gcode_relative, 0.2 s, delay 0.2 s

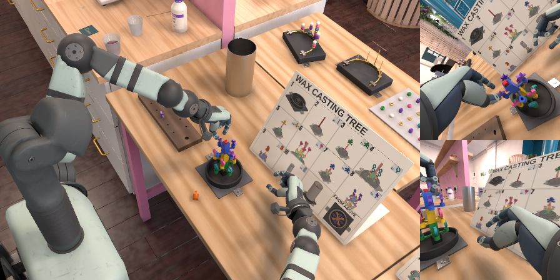R 618 20 76, -16 84 -52, 86 37 34, 16, tips 13 19 104, 13 59 105, 6 37 62, -9 34 55. L 543 188 163, 6 -3 -100, -99 -9 -5, 6, tips 12 -26 105, 13 -53 106, 6 -36 61, -9 -34 56. Base. Camera 65 -477 1093, 36 54 -76, 84 -54 1

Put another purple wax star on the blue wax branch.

T1 G91 G1 X0.0 Y0.0 Z0.0 A0.0 B0.0 C0.0 S15.7
T2 G91 G1 X4.6 Y0.4 Z-0.3 A0.7 B1.1 C-1.8 S5.9
